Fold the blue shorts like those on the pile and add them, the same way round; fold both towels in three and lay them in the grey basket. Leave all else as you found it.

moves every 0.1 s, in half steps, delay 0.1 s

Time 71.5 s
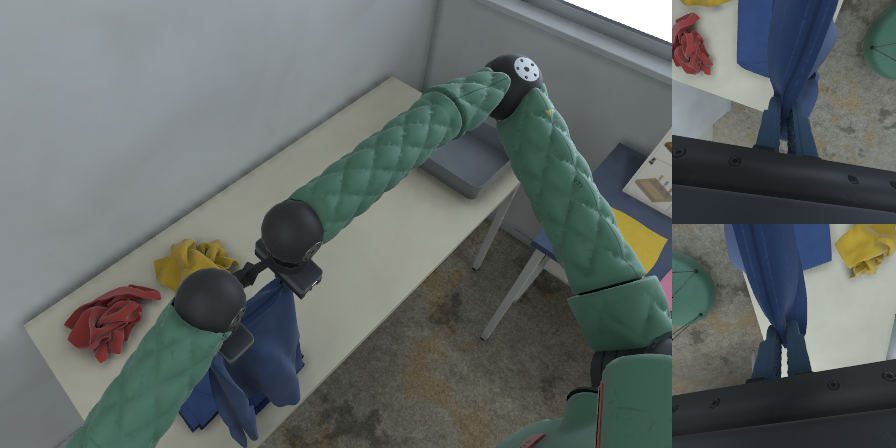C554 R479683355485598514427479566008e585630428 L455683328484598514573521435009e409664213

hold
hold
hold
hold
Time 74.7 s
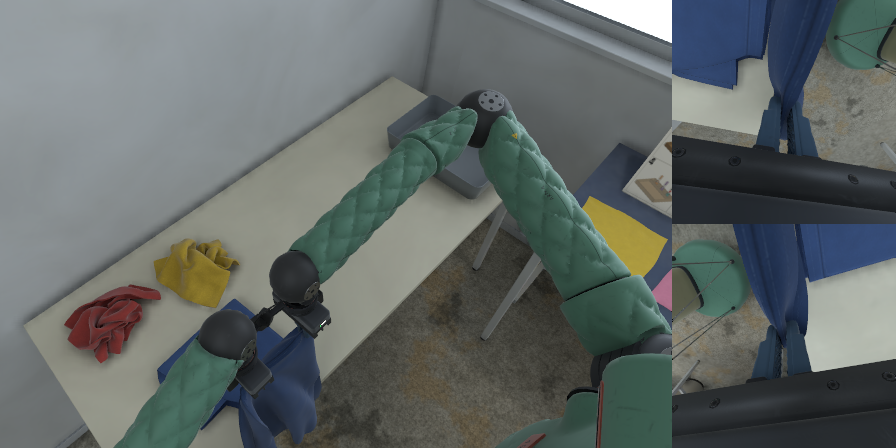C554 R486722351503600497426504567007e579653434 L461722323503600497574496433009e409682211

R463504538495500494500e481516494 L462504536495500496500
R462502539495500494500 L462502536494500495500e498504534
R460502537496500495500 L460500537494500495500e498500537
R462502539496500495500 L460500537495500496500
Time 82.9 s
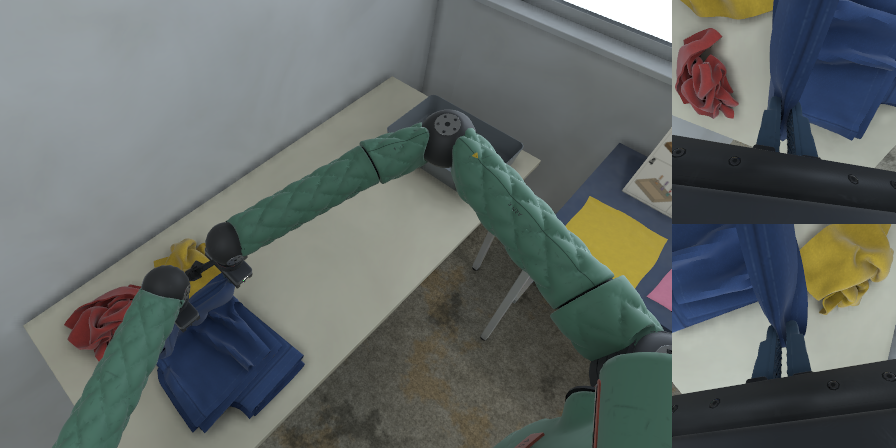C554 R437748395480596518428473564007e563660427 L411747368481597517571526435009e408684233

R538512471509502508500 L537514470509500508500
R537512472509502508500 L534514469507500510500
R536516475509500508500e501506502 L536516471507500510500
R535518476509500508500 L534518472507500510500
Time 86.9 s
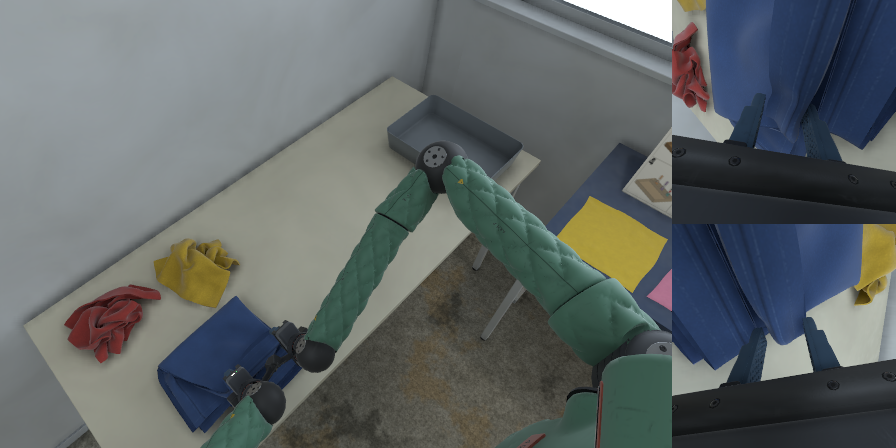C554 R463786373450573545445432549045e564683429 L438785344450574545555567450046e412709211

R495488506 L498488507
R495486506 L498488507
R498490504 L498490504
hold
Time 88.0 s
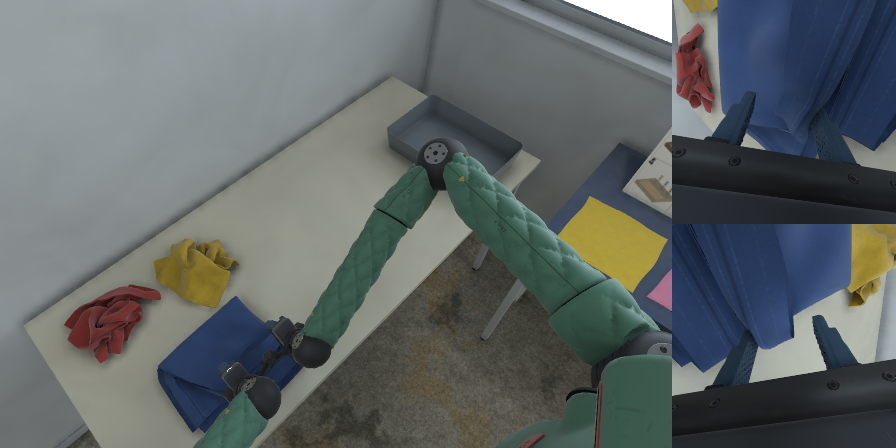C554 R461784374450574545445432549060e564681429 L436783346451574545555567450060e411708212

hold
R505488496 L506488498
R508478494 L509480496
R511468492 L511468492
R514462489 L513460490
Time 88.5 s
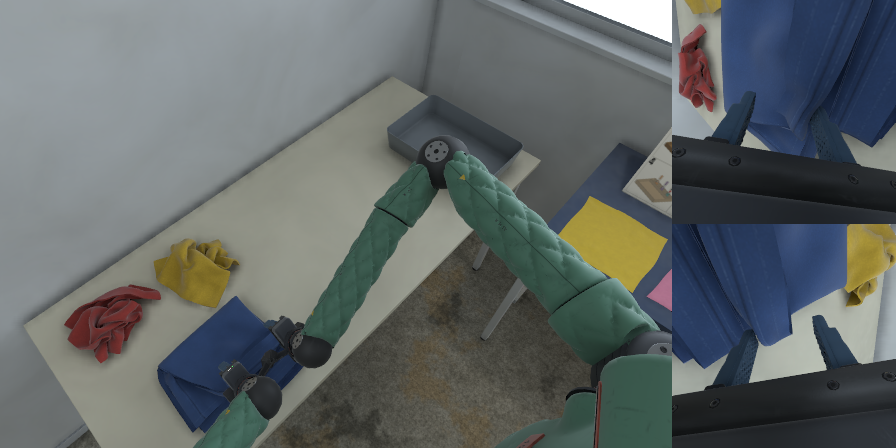C554 R462781373450574545445432549060e564680429 L437781345451574545555567450060e411707211

R514458489 L513456490
R513458490e500476500 L513460490e497480500
R511466494 L510468493
R508476494 L509474496
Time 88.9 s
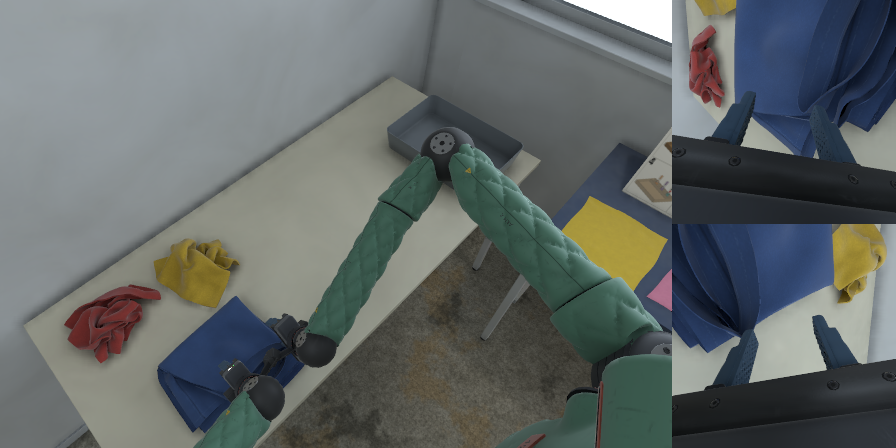C554 R464773371450573545445432549060e565675430 L439772343451574545555567450060e411703209

R505488496 L506486498
hold
R503496500
hold
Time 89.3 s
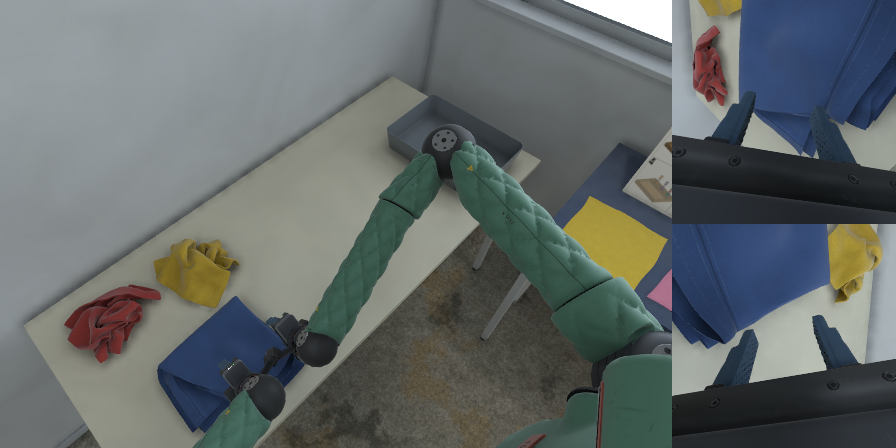C554 R465771370450574545445432549060e566673430 L440770343451574545555567450060e411702209

hold
hold
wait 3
B501503498
B506509490
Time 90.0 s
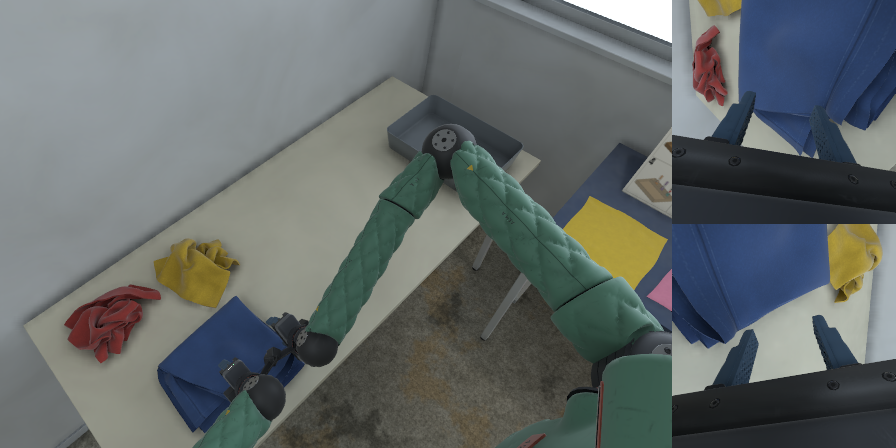C554 R465771370450574545445432549060e566672430 L440770343451574545555567450060e411702209

B512517480
B518525471
B523532463
B526536457
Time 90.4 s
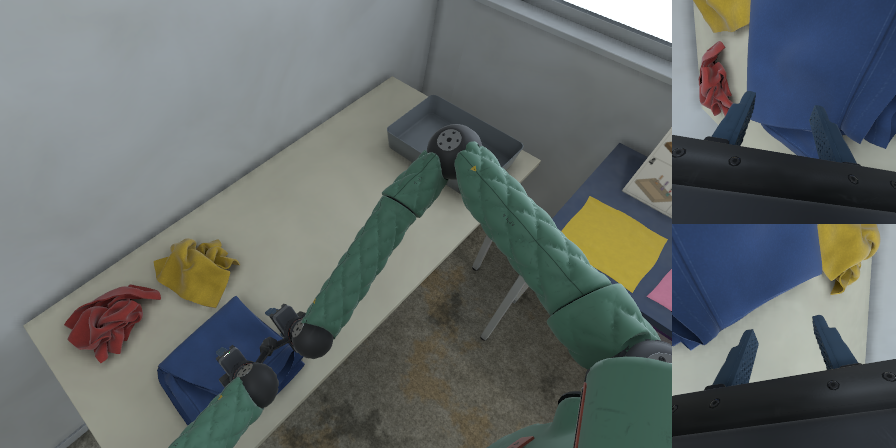C554 R463771378453573549449432553060e567673430 L436770352454574548551567446060e400702218

B529539453
B531541451
B530540453
B529539454
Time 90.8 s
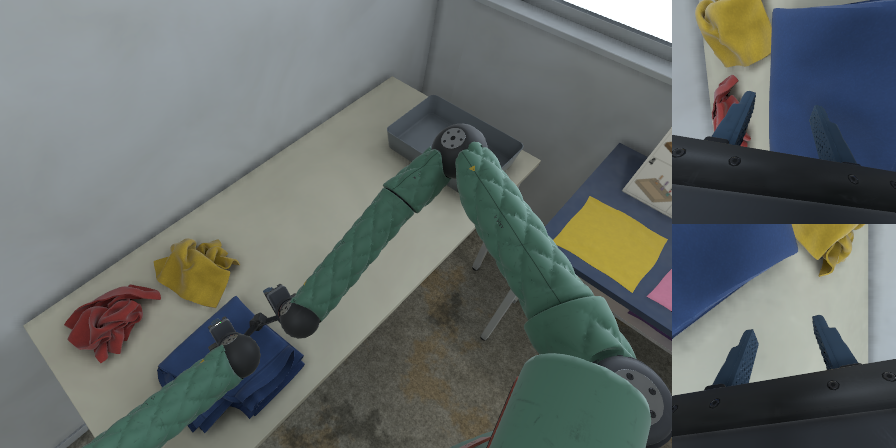C554 R460771393461574555457432560060e571673430 L430770371461574554543567439060e377702243

B525535459
R503498498 B520528467
B515521475
B509513485
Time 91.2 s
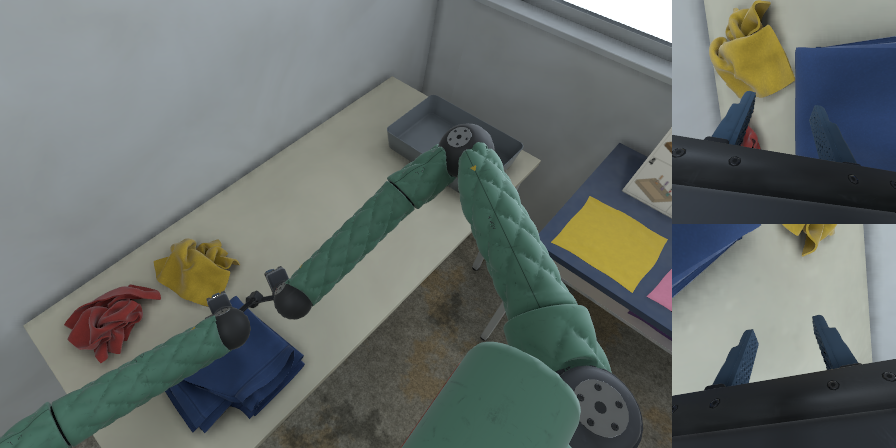C554 R460771405467574559464432564060e575673430 L427770387468574558536567435060e358702268

hold
hold
hold
hold
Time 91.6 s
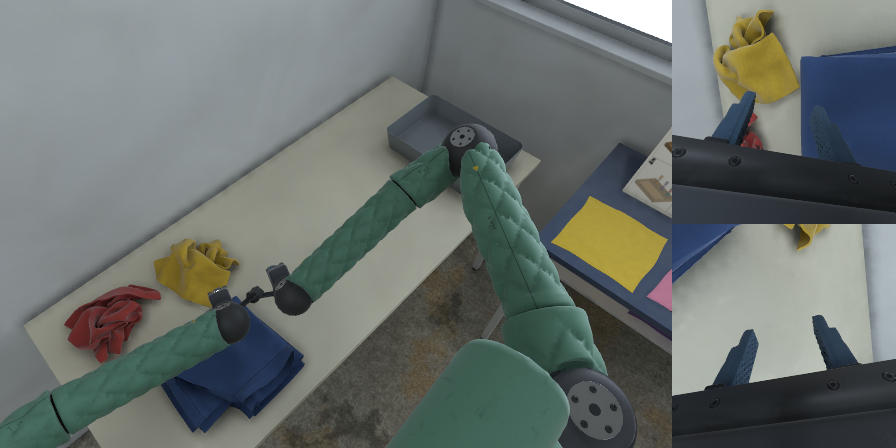C554 R461771407468573560465432565060e576672430 L428770390469574559535567434060e355702274

hold
R500494500497506502500 L492492499497500500500
R504486499492514503500 L483484498495502496500
R506480498488520507500 L473476498492504496500
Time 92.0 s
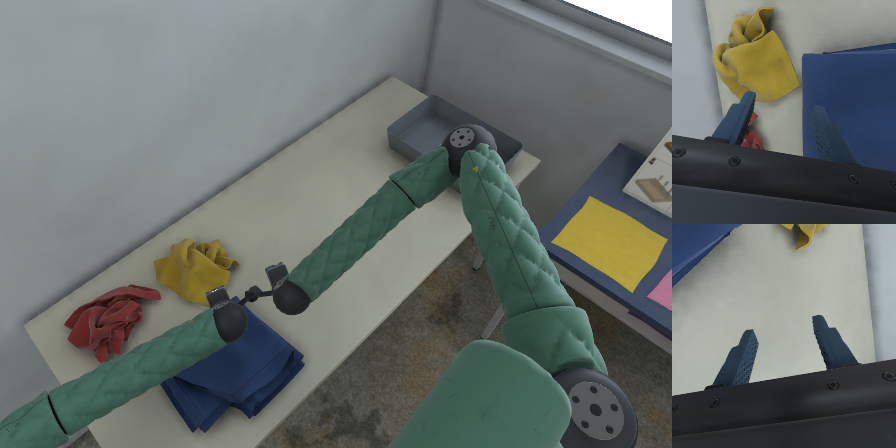C554 R460770407469574559468433567060e575673430 L426769390469575558535566433060e355701273

R502478496484526509500 L463472498489504496500
R500478497484528509500 L462472499488504494500
R498480497483530508500 L460472500488504494500
R496482498482530509500 L458474501486504495500
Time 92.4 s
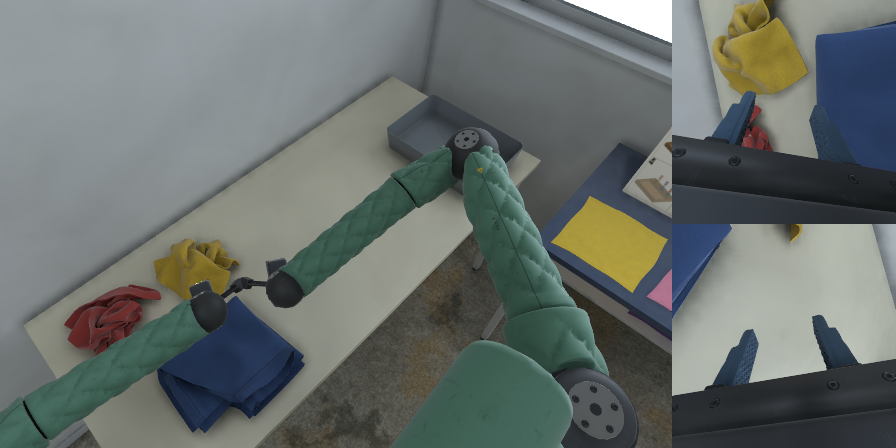C554 R460766407476579556486440579060e577675430 L418764389474581553535559427060e353696267

R494482499484528509497 L460478500486504495497
R494484499484530509500e493514500 L461478502488502494500
R494486495483530510500e490514500 L462478503488502494500
R491486494483528510500 L466480505486504495500e498478504
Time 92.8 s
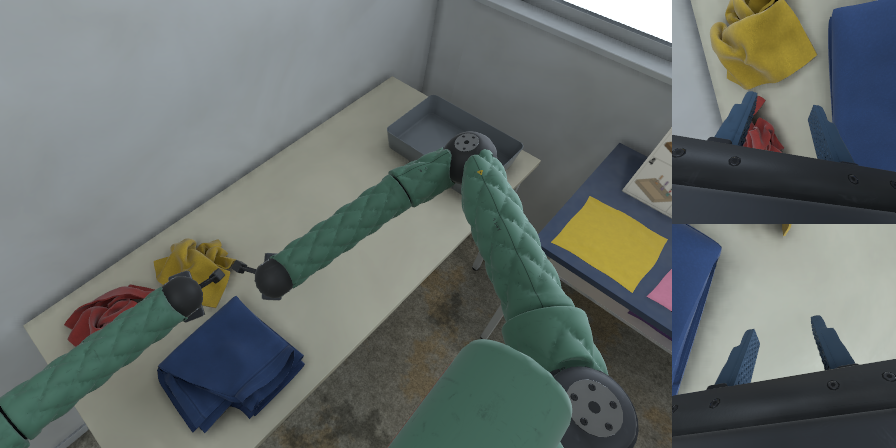C554 R458763407482585550508451587057e577678430 L408760390479587545536550421057e351690262

R490488497483528508500 L465482506486504495500
R489486498483528508500 L464482509488504494500
R489490496484528509500 L467488510488504494500
R488492494484530509500 L468488511486504495500
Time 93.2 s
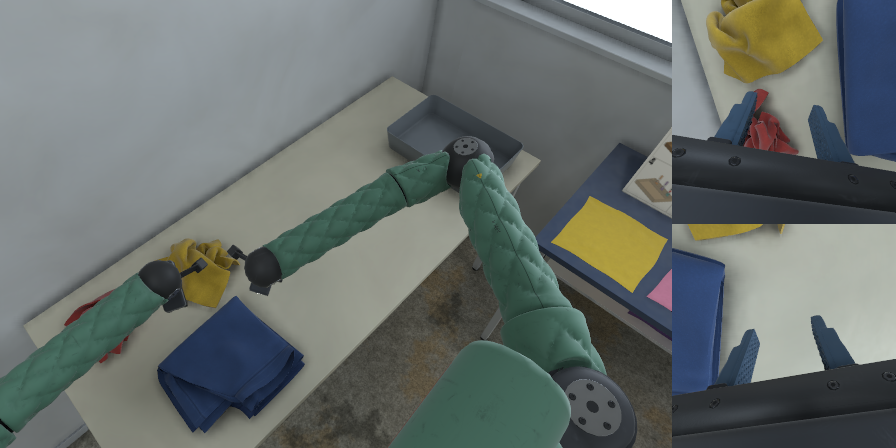C554 R456761406487590542530463588057e577682430 L400757392484591537535540416057e351686261

R486492495483530510500 L470490513486504495500
R486494498482528509500 L472492516488504494500
R486498495483528508497e488526497 L474492519488504494497
R485496496486530508500e485522496 L476494521489504496500
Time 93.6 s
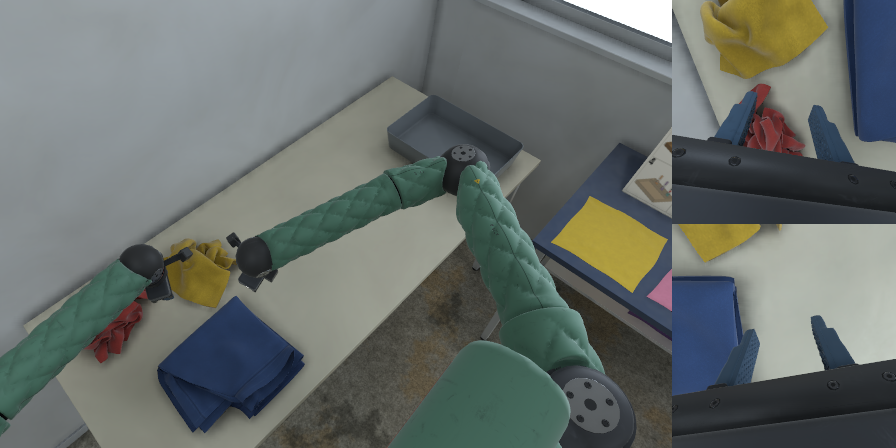C554 R452760405489594533552477583057e576687430 L393756395490595528534530411057e351684263

R485498496488530507500e475524494 L476496521490502497500
R482500496488532504500 L475498524490502497500
R480500497490532503500 L476498525492502499500
R478502497490534503500 L475500526492502499500
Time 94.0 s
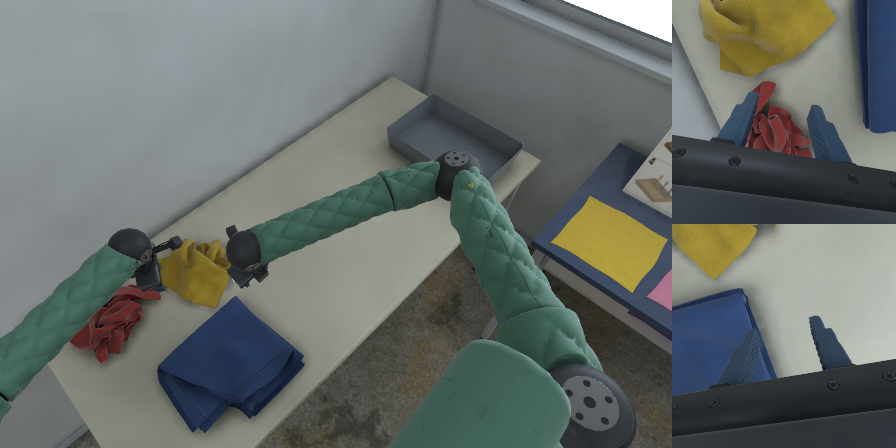C554 R448761405492596526570487570054e572691429 L387756401493598521533522408054e352683269

R475504496488534501497 L475502526492504499497
R473504498488532501500 L476504525493504498500
R470504497491532502500e459520488 L474504525493502498500
R466508495491532502500 L475504526492502499500
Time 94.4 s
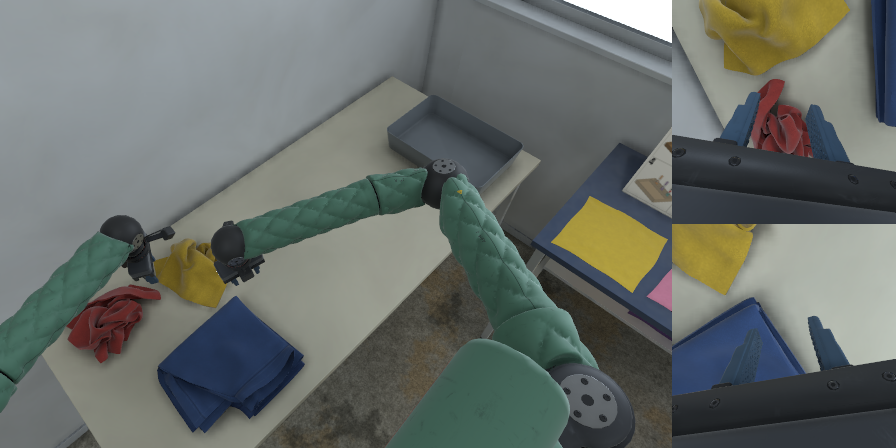C554 R442762405497598519586493551051e566696427 L381757406495599515531516406051e353684275

R465508496490532503497 L476506528492502499500e515502554
R465510496490534503500 L474508529493502498500
R463510498490532503500 L476508531493504498496
R459512496490532503500 L476512528492504499500
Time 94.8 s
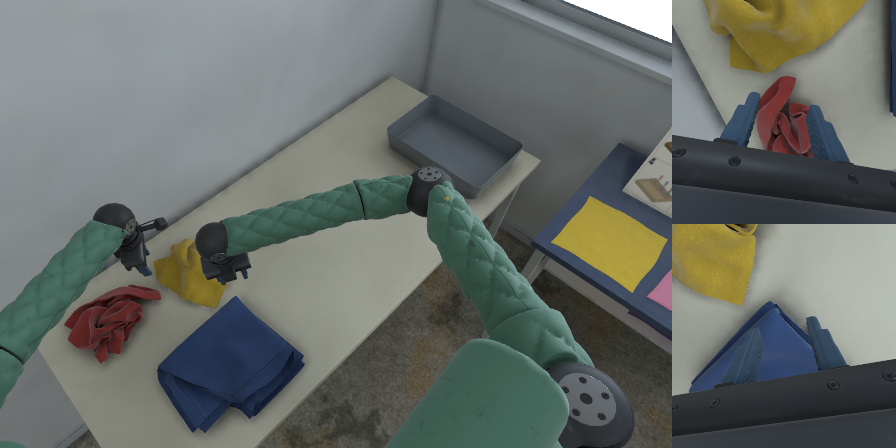C554 R433765404500599512596497528048e558700424 L375760413497600509530509405051e356684283

R458514497491534502500 L476514531492502499495
R458516497491532502500 L476516531493502498500
R458516497490532503497 L478516531493502498500
R466510498492526503500e460520480 L482512526494502499500
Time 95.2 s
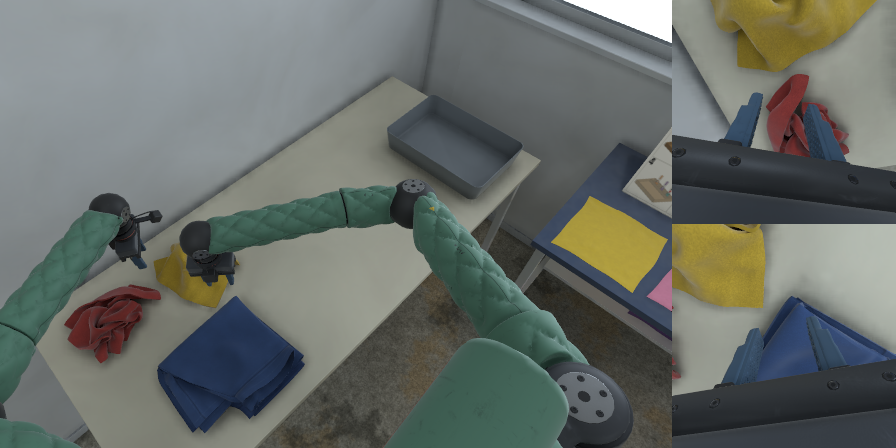C554 R423769404501600504600499504048e549706420 L369764420500600503527503404046e359686292

R476508498494518502500 L489508518496502501500
R489502498498510501500 L496500508
L501496502
hold
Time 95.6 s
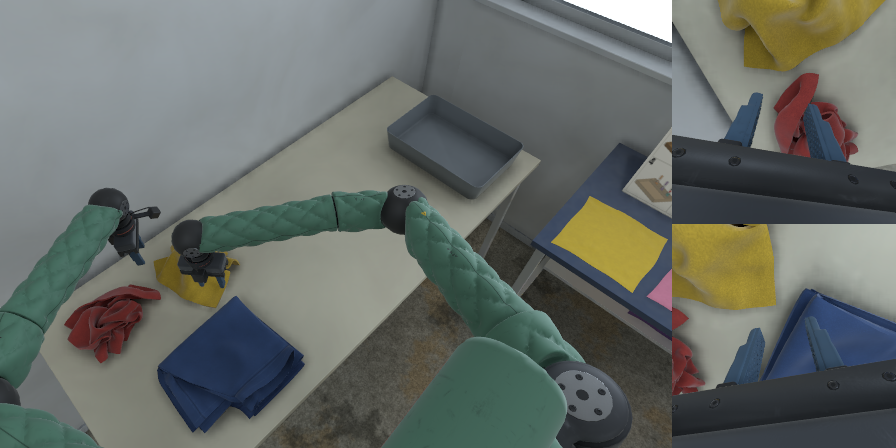C554 R418771404500600500600500491045e545709418 L366766424500600500526500404046e361687298

L503496498500500500500
hold
hold
hold
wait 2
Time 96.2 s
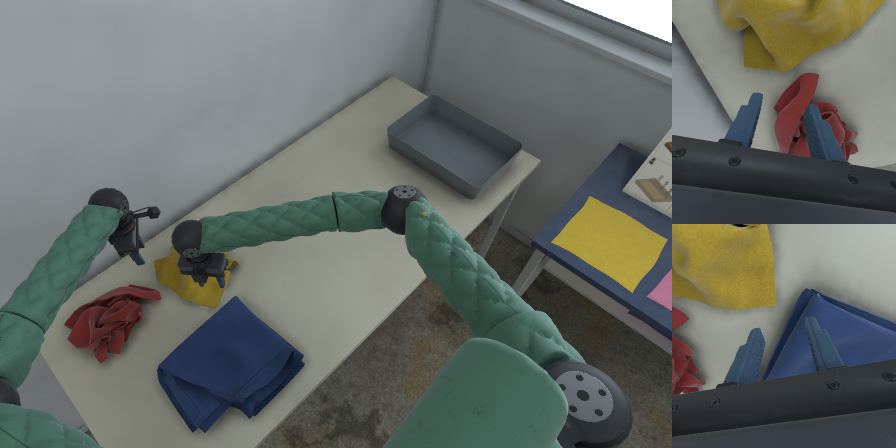C554 R419771404500600500600500491045e545709418 L366766424500600500526500404046e361687298

hold
R504496499 L503494500
R504496502
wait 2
R503496498
hold
R500498500 L501500502
